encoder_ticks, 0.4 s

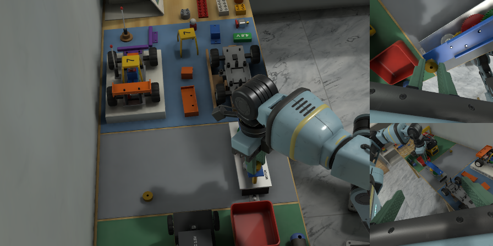R joints 108 30 -30 123 -82 80 16, 409 -38 1157, 15 87 -48, 97 -22 -10, 110. L joints -26 104 60 113 -83 92 7, 432 427 888, -6 4 -100, -46 -89 -1, 24. Torso joints 329. Base. Camera 373 1171 1887, 18 -63 -75, -97 -23 -5
3275,2392,1709,3443,1118,2962,2233,110,1748,3232,2732,3329,1105,3096,2129,24,329,0,0,2048

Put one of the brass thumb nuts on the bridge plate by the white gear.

3275,2392,1709,3443,1117,2962,2233,110,1740,3231,2723,3333,1096,3081,2131,10,329,0,0,2048
